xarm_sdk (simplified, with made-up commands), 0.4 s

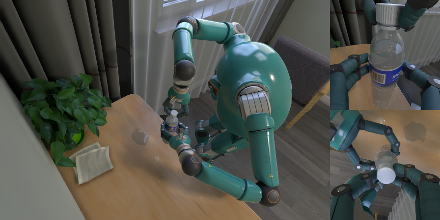R 348 233 222, 0 0 -100, 89 -45 0, 20, tips 0 -18 144, 12 21 146, -12 16 145. L 352 238 143, 34 -91 -24, -94 -35 0, 48, tips 0 34 145, 12 -31 146, -12 -32 146. Camera 421 781 892, -3 -64 -77, -99 -8 11
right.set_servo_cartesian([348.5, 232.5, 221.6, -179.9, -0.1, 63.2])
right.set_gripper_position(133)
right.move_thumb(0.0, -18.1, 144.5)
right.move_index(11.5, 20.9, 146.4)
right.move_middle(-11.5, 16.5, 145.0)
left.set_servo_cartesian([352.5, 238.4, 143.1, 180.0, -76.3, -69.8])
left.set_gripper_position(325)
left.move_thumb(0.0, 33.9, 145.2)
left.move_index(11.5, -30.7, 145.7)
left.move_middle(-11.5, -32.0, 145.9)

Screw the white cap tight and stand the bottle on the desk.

right.set_servo_cartesian([347.5, 234.4, 218.4, -179.7, -0.1, 42.4])
right.set_gripper_position(29)
right.move_thumb(0.0, 3.2, 135.1)
right.move_index(11.5, -0.4, 138.6)
right.move_middle(-11.5, 2.9, 140.2)
left.set_servo_cartesian([353.0, 238.9, 140.9, 179.5, -76.0, -69.2])
left.set_gripper_position(226)
left.move_thumb(0.0, 10.0, 138.9)
left.move_index(11.5, -13.4, 141.2)
left.move_middle(-11.5, -13.5, 141.2)
